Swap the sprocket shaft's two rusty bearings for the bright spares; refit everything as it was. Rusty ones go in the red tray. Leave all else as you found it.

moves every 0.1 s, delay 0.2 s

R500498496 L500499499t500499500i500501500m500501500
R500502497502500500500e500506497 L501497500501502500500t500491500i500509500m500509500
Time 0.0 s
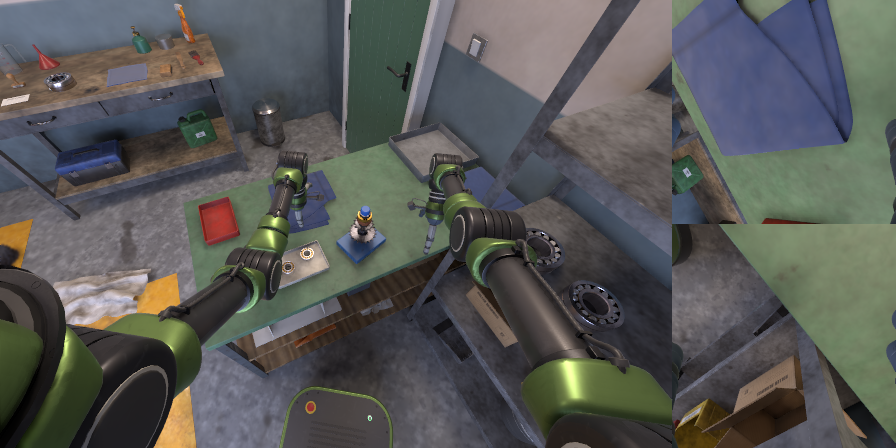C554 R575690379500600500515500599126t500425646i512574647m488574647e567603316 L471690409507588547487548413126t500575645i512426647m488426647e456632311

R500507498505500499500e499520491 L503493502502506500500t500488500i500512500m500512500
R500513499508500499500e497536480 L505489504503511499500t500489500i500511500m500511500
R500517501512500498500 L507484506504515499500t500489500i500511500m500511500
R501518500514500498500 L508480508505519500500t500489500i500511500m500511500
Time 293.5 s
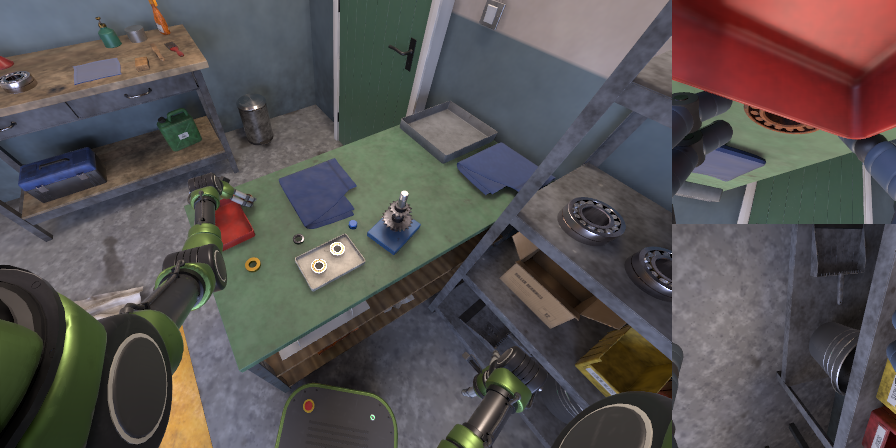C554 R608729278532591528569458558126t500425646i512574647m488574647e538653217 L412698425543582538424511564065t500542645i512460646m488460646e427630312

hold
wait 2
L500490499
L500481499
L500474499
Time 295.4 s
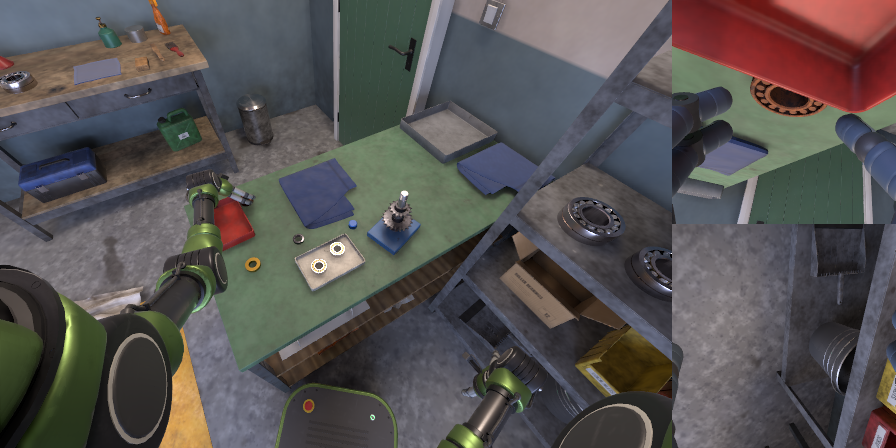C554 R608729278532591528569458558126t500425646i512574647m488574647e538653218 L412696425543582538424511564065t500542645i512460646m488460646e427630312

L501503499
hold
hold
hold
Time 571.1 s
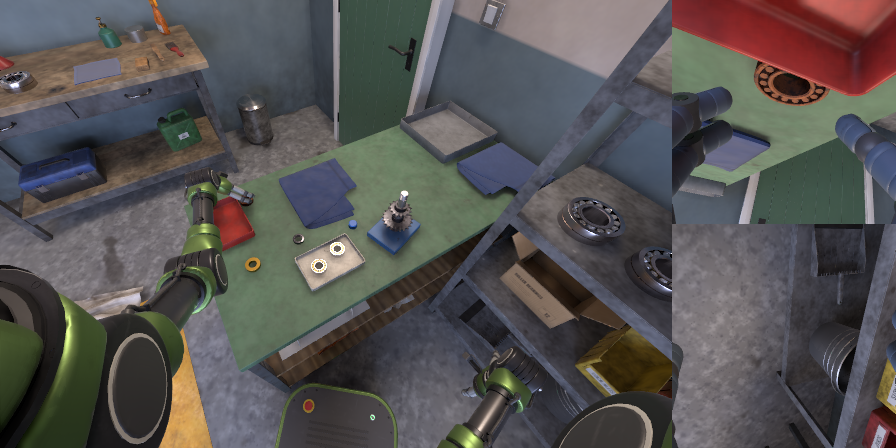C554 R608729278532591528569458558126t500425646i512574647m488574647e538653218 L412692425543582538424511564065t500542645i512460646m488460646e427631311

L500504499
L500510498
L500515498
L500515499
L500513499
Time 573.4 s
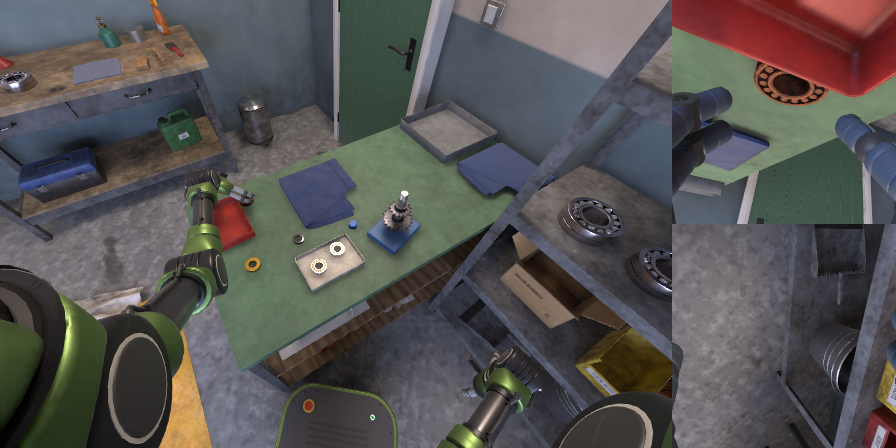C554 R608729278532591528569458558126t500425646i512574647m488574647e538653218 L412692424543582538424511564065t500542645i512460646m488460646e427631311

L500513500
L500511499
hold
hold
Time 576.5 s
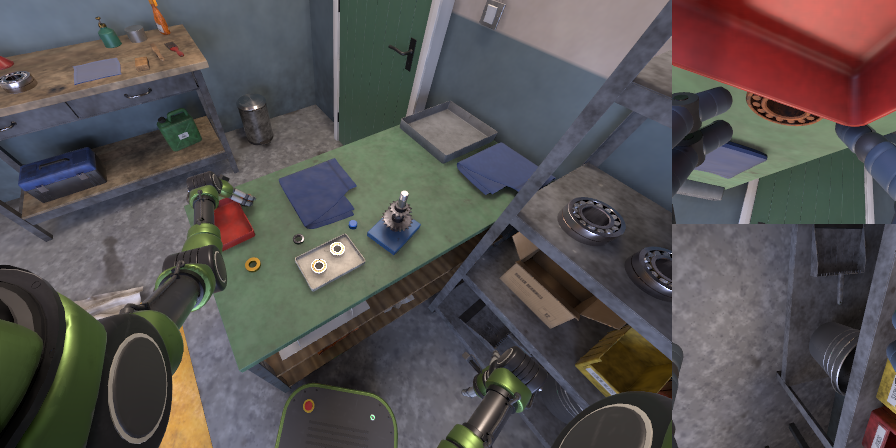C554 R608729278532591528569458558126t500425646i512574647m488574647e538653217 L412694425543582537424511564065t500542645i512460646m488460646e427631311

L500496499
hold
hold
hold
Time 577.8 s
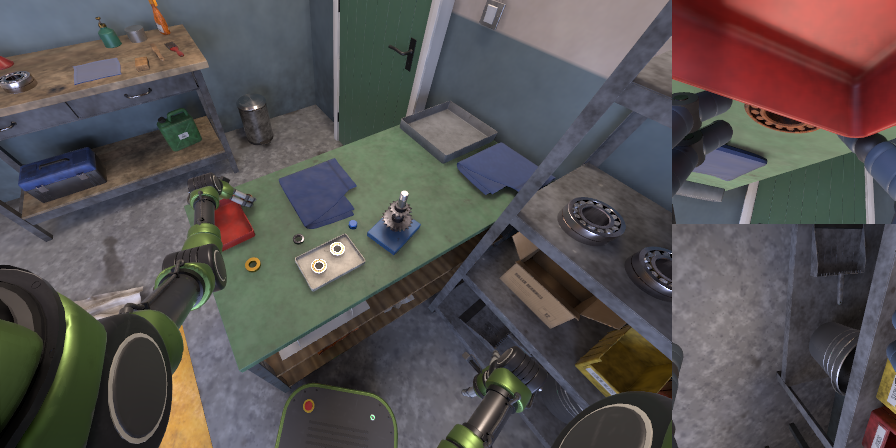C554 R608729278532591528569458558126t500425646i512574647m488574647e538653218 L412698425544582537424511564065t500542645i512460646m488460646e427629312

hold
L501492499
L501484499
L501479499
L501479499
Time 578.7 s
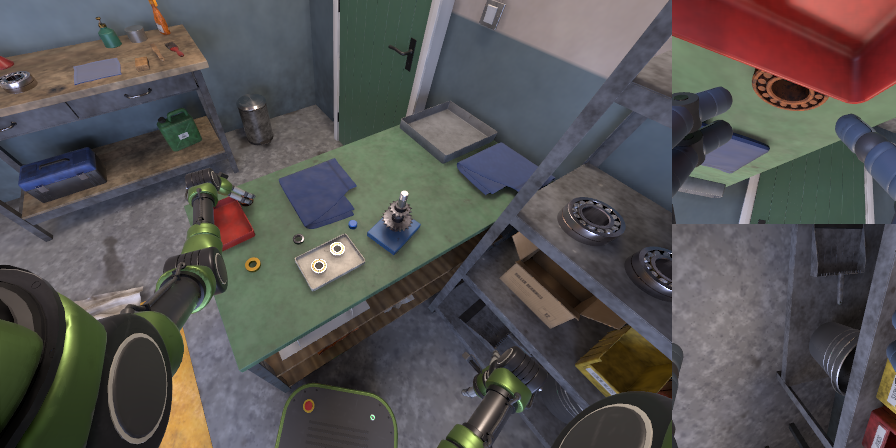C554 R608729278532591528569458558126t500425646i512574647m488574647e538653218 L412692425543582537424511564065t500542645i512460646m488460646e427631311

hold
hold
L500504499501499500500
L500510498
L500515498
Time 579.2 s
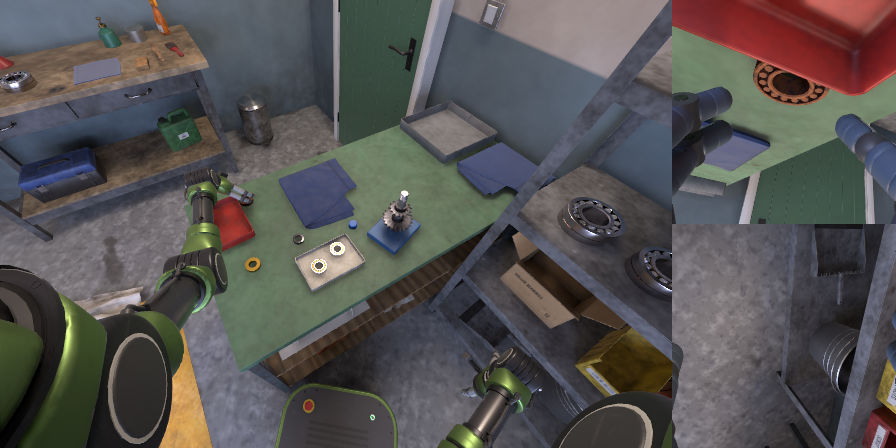C554 R608729278532591528569458558126t500425646i512574647m488574647e538653218 L412692425543582538424511564065t500542645i512460646m488460646e427631311

L500515498
L500513499
L500511499
hold
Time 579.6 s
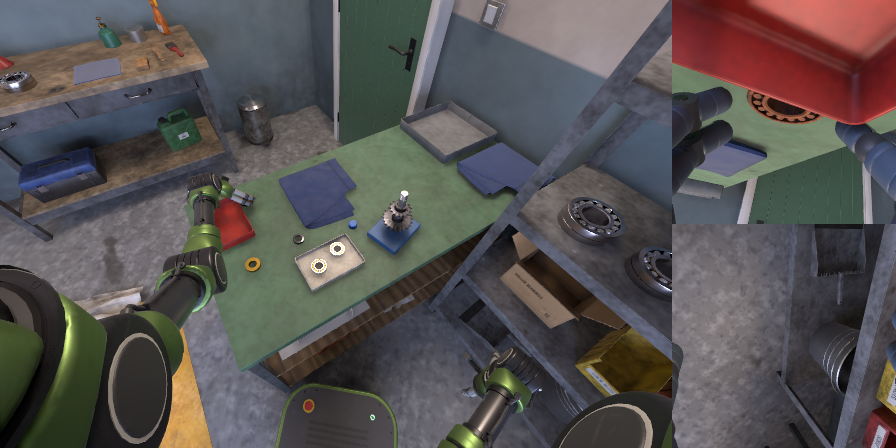C554 R608729278532591528569458558126t500425646i512574647m488574647e538653218 L412697425543582538424511564065t500542645i512460646m488460646e427630311

hold
hold
hold
L501492499
L501484499
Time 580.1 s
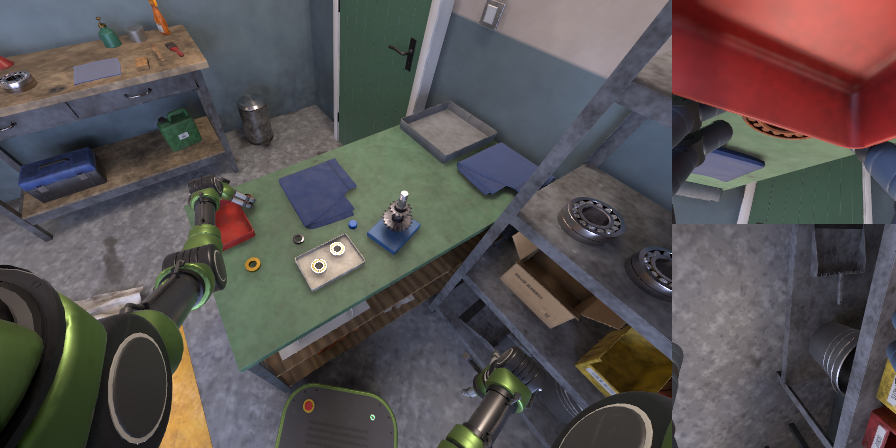C554 R608729278532591528569458558126t500425646i512574647m488574647e538653218 L412699425543582538424510564065t500542645i512460646m488460646e427630312

L501479499
L501479498
L501484498
hold
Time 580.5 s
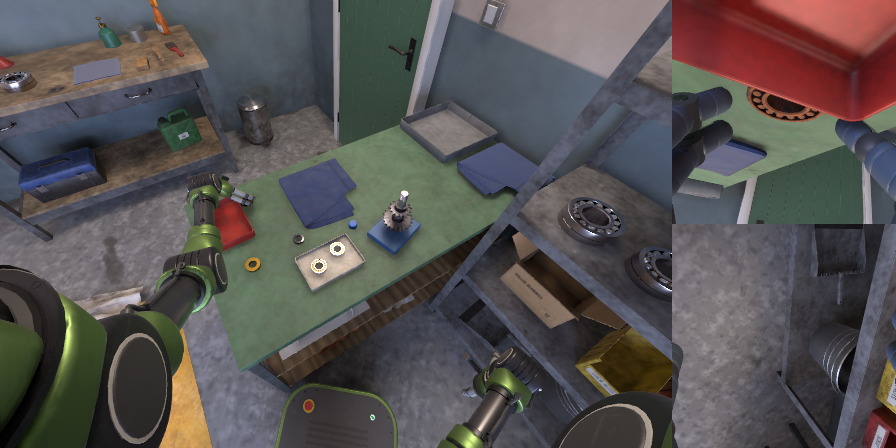C554 R608729278532591528569458558126t500425646i512574647m488574647e538653218 L412694425543582538424510564065t500542645i512460646m488460646e427631311

hold
hold
hold
L501505499
L501510499
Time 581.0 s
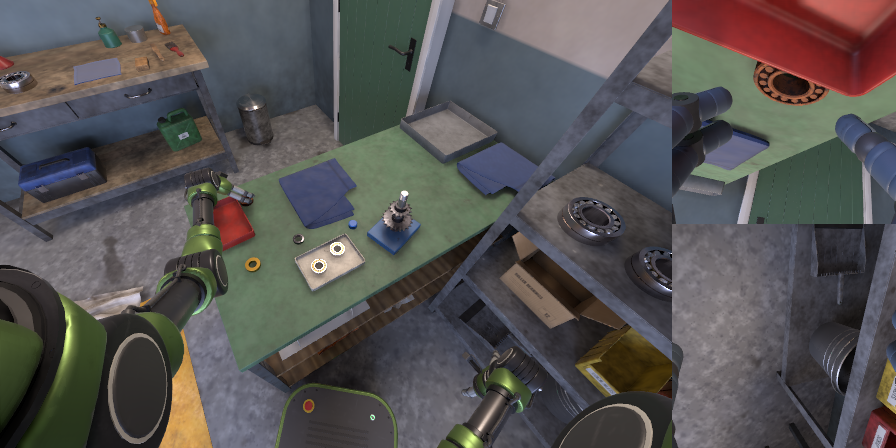C554 R608729278532591528569458558126t500425646i512574647m488574647e538653218 L412692424543582538424510564065t500542645i512460646m488460646e428632310

L501514499
L501515500
L501513500
L501511499
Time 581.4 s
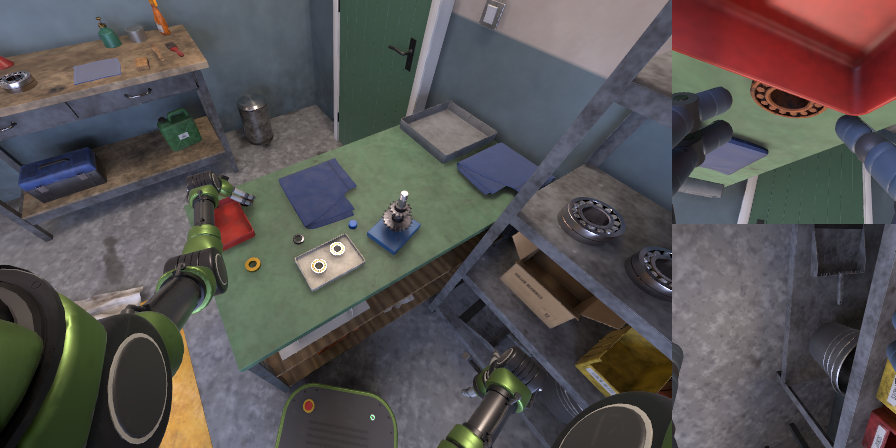C554 R608729278532591528569458558126t500425646i512574647m488574647e538653218 L412696425543582538424511564065t500542645i512460646m488460646e427631311

hold
hold
L500500499
hold
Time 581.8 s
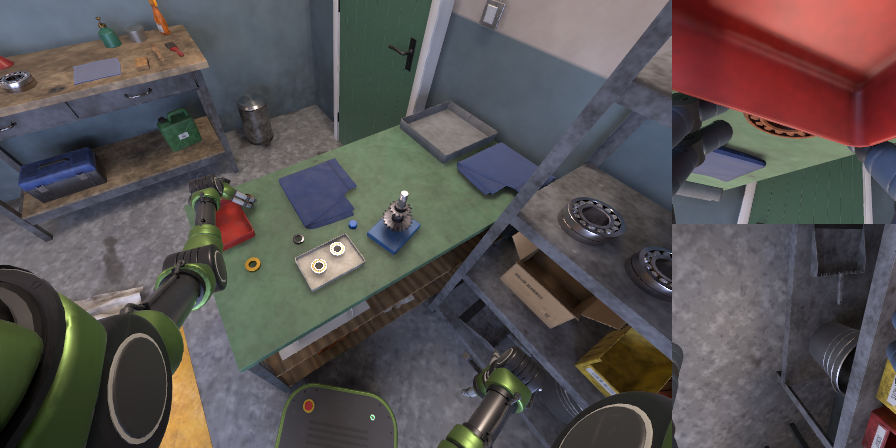C554 R608729278532591528569458558126t500425646i512574647m488574647e538653218 L413699425543582538424510564064t500542645i512460646m488460646e427630312

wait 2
L500491499
L500484499499500500500
L500478499
L501479498
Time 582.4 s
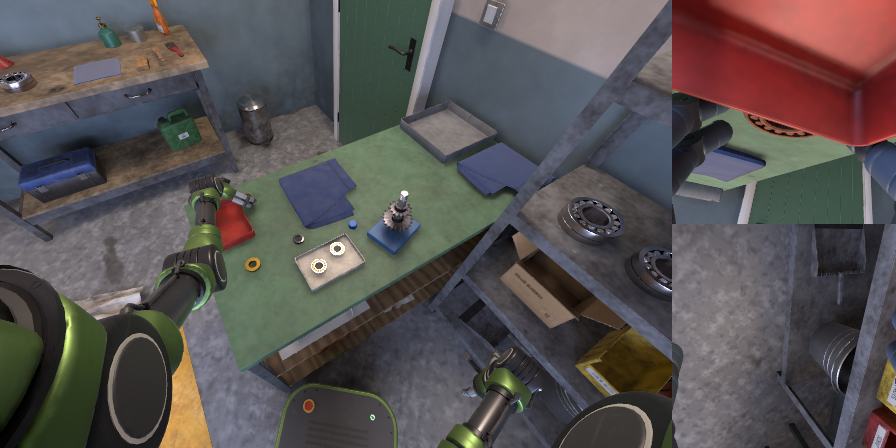C554 R608729278532591528569458558126t500425646i512574647m488574647e538653217 L412696425543582538424511564064t500542645i512460646m488460646e427630312

L501485498
L501491499
hold
hold
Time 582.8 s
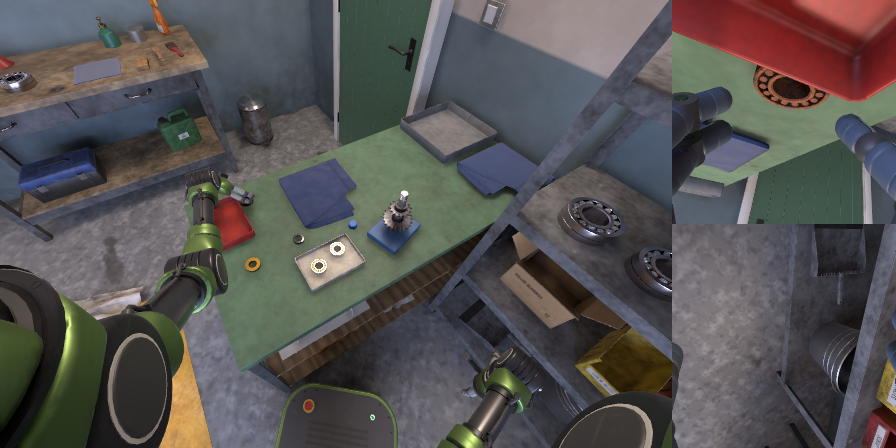C554 R608729278532591528569458558126t500425646i512574647m488574647e538653218 L412692425543582538424511564064t500542645i512460646m488460646e428631311

hold
hold
L500504499
L500510498
L500514498
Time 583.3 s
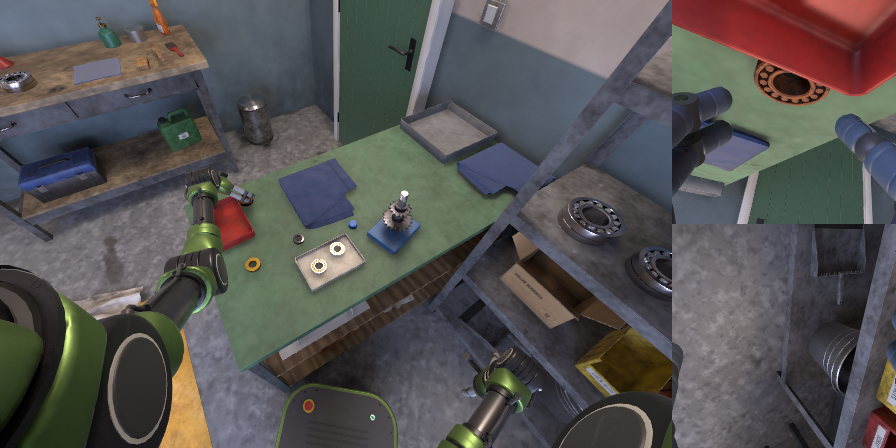C554 R608729278532591528569458558126t500425646i512574647m488574647e538653218 L413692425543582538424511564064t500542645i512460646m488460646e428631311

L500515499
L500513499
L500511499
hold
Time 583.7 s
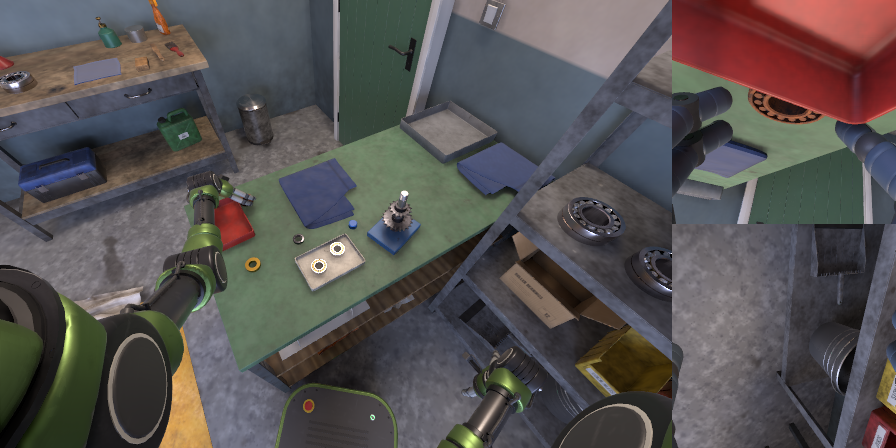C554 R608729278532591528569458558126t500425646i512574647m488574647e538653218 L412698425543582538424511564064t500542645i512460646m488460646e427630312

hold
L501500499
hold
hold
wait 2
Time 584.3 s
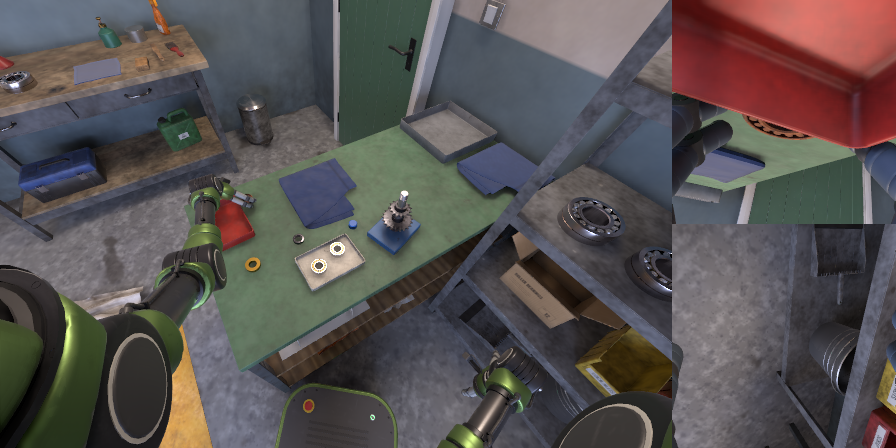C554 R608729278532591528569458558126t500425646i512574647m488574647e538653218 L412699425543582538424511564065t500542645i512460646m488460646e427629312

L500492499
L500484499
L500478499
L501478499
L501484498
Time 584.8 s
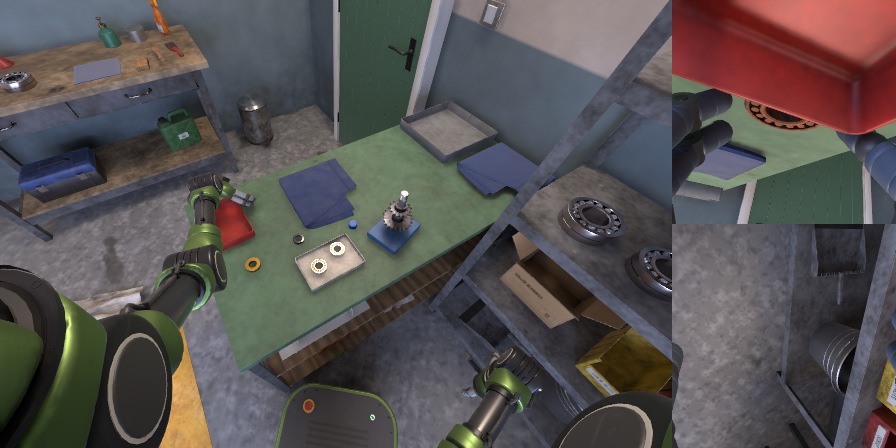C554 R608729278532591528569458558126t500425646i512574647m488574647e538653217 L412695425543582538424511564065t500542645i512460646m488460646e427630311

L501491499
hold
hold
L500504499
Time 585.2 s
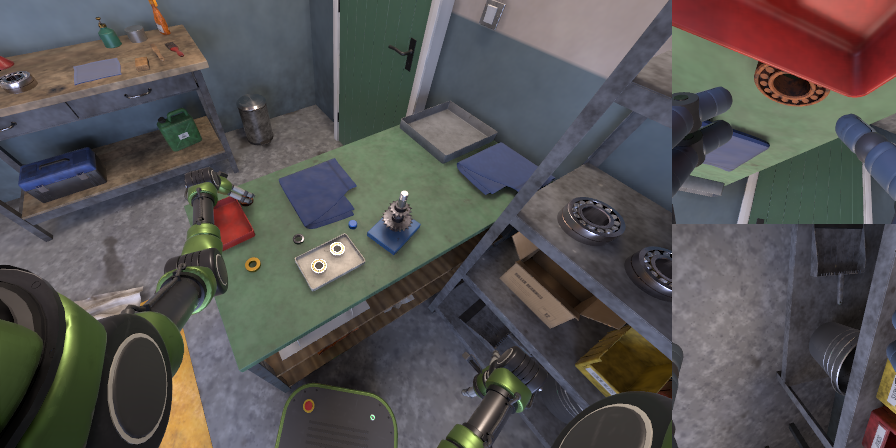C554 R608729278532591528569458558126t500425646i512574647m488574647e538653218 L412692425543582538424511564065t500542645i512460646m488460646e428631311

L501510499
L501514499
L501515499
L501513499
L501511499
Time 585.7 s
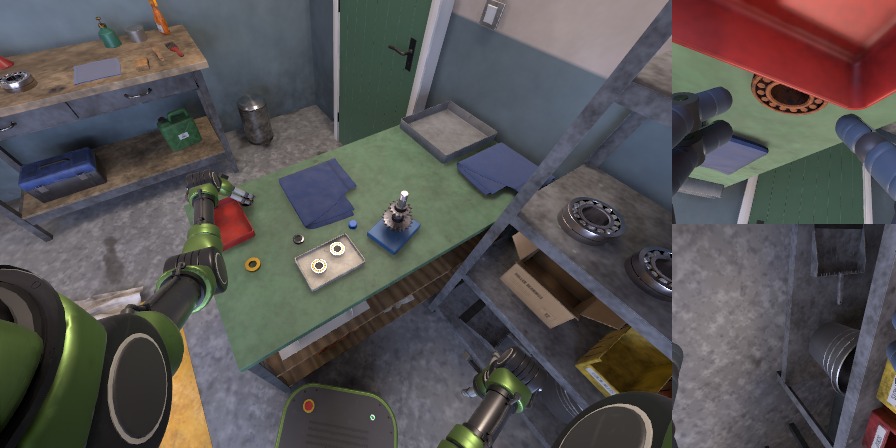C554 R608729278532591528569458558126t500425646i512574647m488574647e538653218 L413696425543582538424511564065t500542645i512460646m488460646e427630312

hold
hold
L500499499501501501500
hold
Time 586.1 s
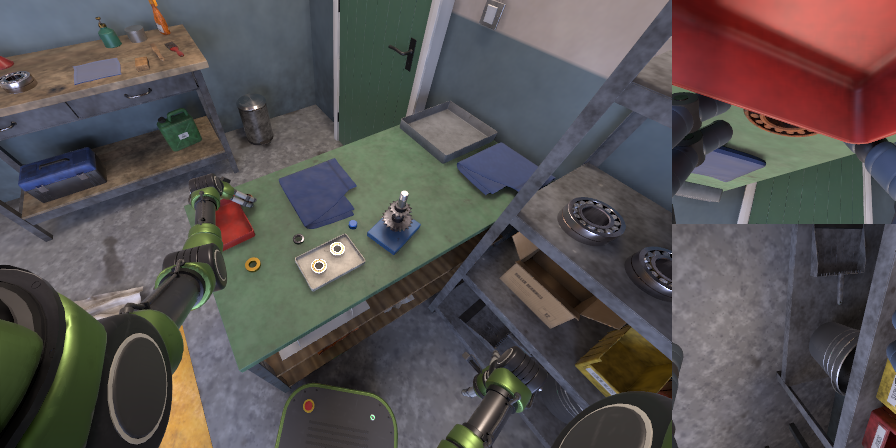C554 R608729278532591528569458558126t500425646i512574647m488574647e538653218 L413699425543582538424511564065t500542645i512460646m488460646e427629312

hold
L500499499500500500500
hold
hold
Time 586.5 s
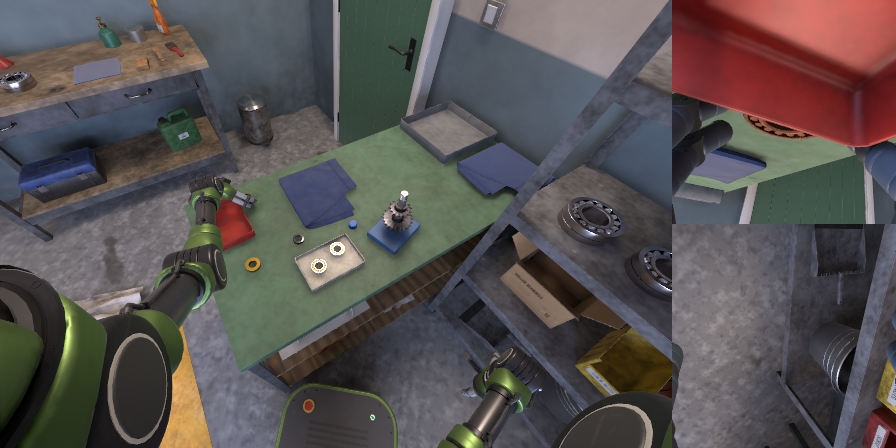C554 R608729278532591528569458558126t500425646i512574647m488574647e538653218 L413699425543582538424510564065t500542645i512460646m488460646e427630312

hold
L501491499
L501484499
L501479499
L501479498
L500485498
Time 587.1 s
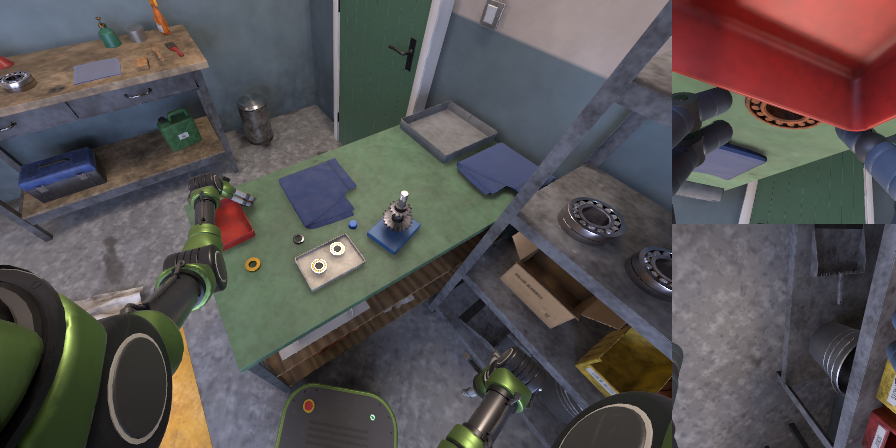C554 R608729278532591528569458558126t500425646i512574647m488574647e538653217 L413695425543582538424510564065t500542645i512460646m488460646e427630311

hold
L500496499
hold
hold
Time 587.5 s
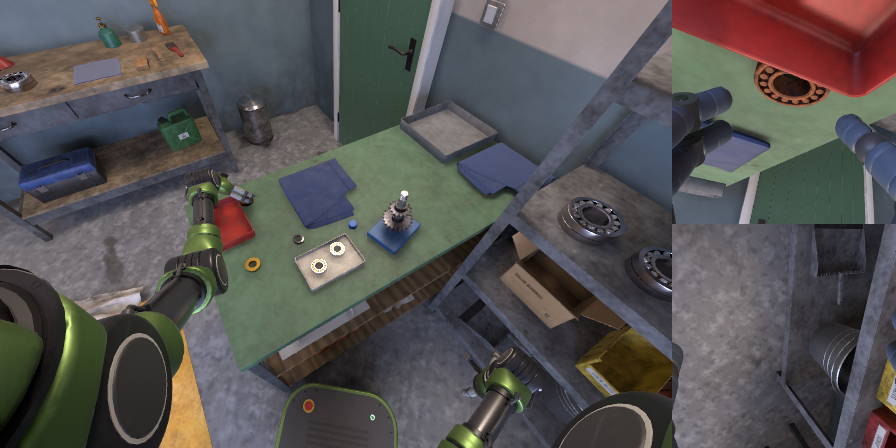C554 R608729278532591528569458558126t500425646i512574647m488574647e538653218 L413692425543582538424510564065t500542645i512460646m488460646e428631311

hold
L500504499
L500510499
L500515499
L500515499
L500513498
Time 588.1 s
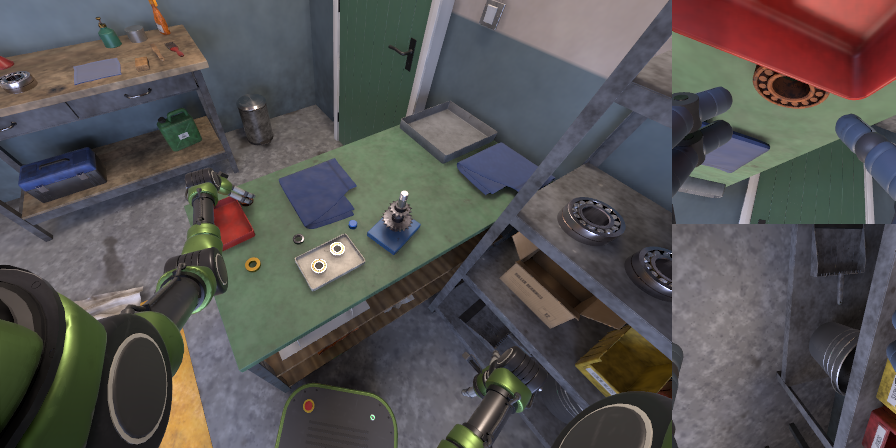C554 R608729278532591528569458558126t500425646i512574647m488574647e538653218 L412694425543582538424510564065t500542645i512460646m488460646e427631311

L501510498
L501507498
L501503499
hold
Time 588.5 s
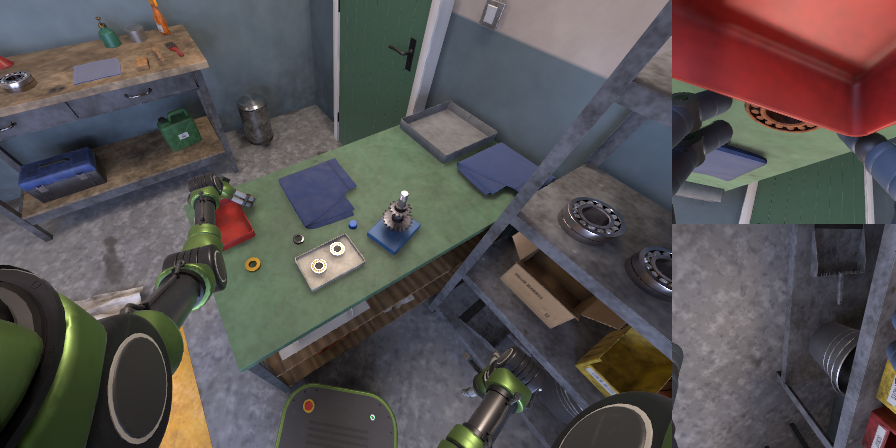C554 R608729278532591528569458558126t500425646i512574647m488574647e538653218 L412698425543582538424510564065t500542645i512460646m488460646e427630312

hold
hold
L500491499
L500484499
L500478499
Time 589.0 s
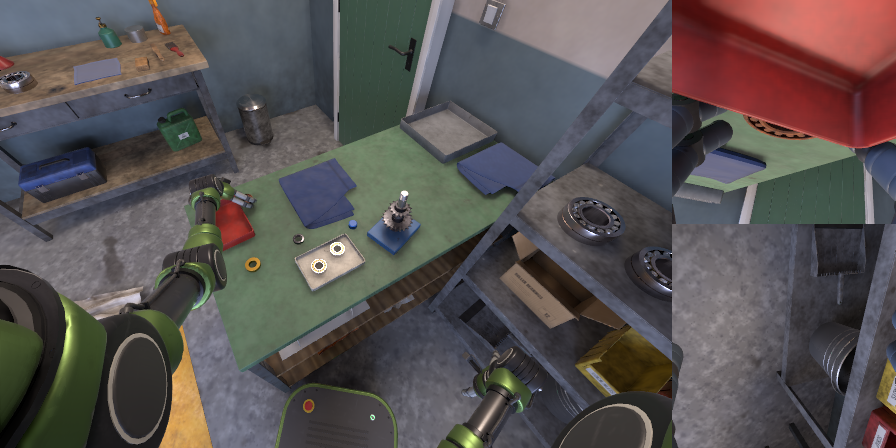C554 R608729278532591528569458558126t500425646i512574647m488574647e538653218 L412699425543582538424510564065t500542645i512460646m488460646e427630312

L501479498
L501485498
L501491499
hold
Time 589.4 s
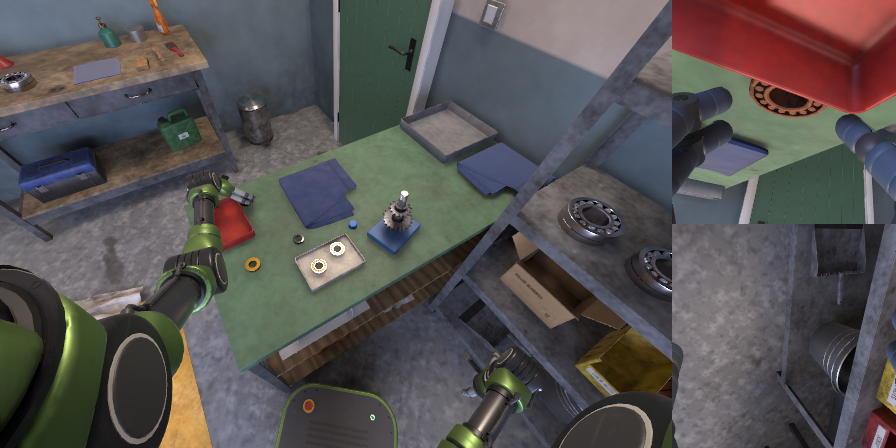C554 R608729278532591528569458558126t500425646i512574647m488574647e538653218 L412693425543582538424510564065t500542645i512460646m488460646e428631311

hold
hold
hold
L500505499
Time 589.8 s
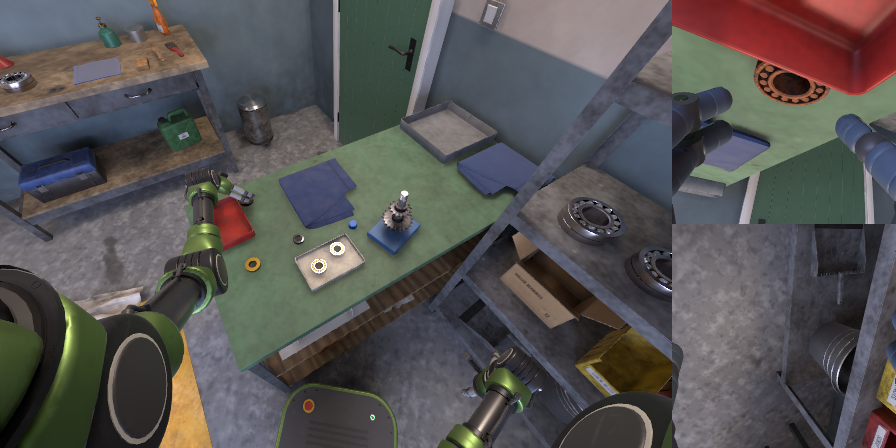C554 R608729278532591528569458558126t500425646i512574647m488574647e538653218 L413692425543582538424510564065t500542645i512460646m488460646e428631311

L500510499
L500515499500499500500
L500515499
L500513499
L500510499
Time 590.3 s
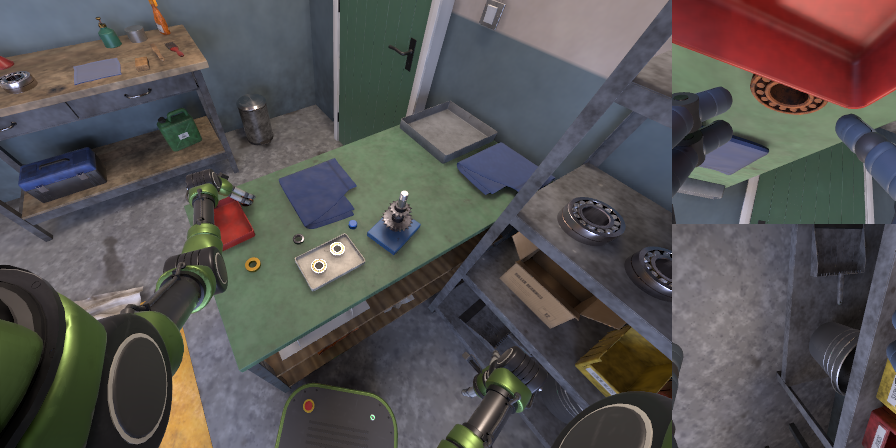C554 R608729278532591528569458558126t500425646i512574647m488574647e538653218 L412695425543582538424511564065t500542645i512460646m488460646e427630312

L501506499
L501503498
hold
hold
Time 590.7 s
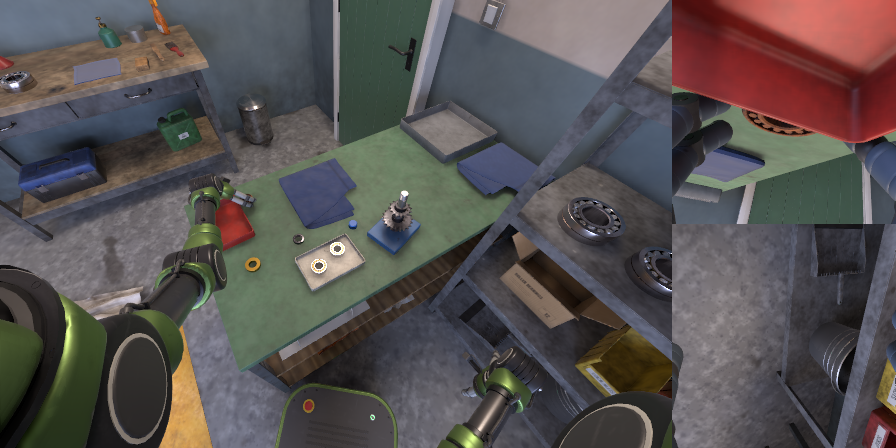C554 R608729278532591528569458558126t500425646i512574647m488574647e538653218 L412699425543582538424511564065t500542645i512460646m488460646e427630312

hold
L500492499
L500484499
L500478499
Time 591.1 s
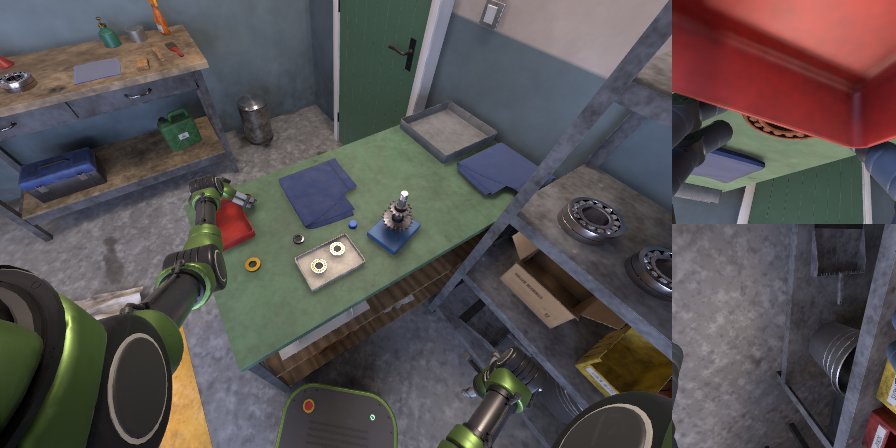C554 R608729278532591528569458558126t500425646i512574647m488574647e538653218 L412699425543582538424510564065t500542645i512460646m488460646e427630312

L501479499
L501484499
hold
L500496499
